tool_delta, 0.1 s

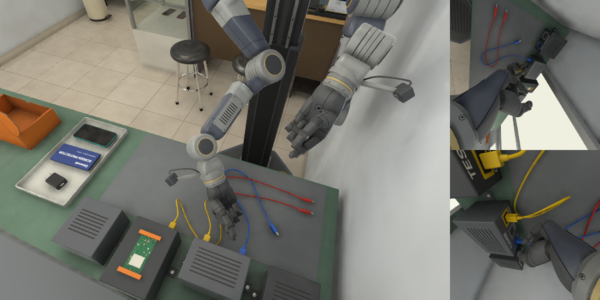R 37 628 222, 45 9 -89, 3 99 12, 8, tips 16 30 124, 16 63 125, 6 44 74, -10 40 66, -22 39 59. L 149 368 299, -72 7 -69, -5 -100 -5, 8, tips 15 -30 124, 16 -64 125, 6 -44 74, -10 -41 66, -21 -40 59. Base. Camera 706, 2 78 62, 100 -3 0

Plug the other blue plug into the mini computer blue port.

R488487496495496487501t500500500i500500501m500500500r500500500l500500500 L495500503500500500500t500500500i500500500m500500500r500500500l500500500
